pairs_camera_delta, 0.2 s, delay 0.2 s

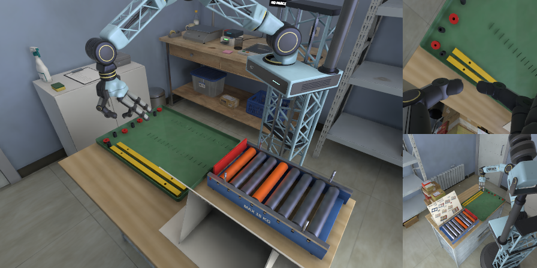R -347 -72 983, 3 80 60, 100 -1 -4, 22, tips 0 -23 158, 30 124 157, 0 22 160, -30 124 157. Base. Camera 715, 0 -80 -60

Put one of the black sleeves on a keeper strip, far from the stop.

position x=-88 y=+17 z=+37 rotation rx=+0.2 ry=+4.3 rz=+4.2 grip=+1 thumb thumb_x=+0 thumb_y=+0 thumb_z=+0 index index_x=+0 index_y=+0 index_z=+0 middle middle_x=+0 middle_y=+0 middle_z=+0 ring ring_x=+0 ring_y=+1 ring_z=+0 | base forward=+0 left=+0 turn_left=+0.0
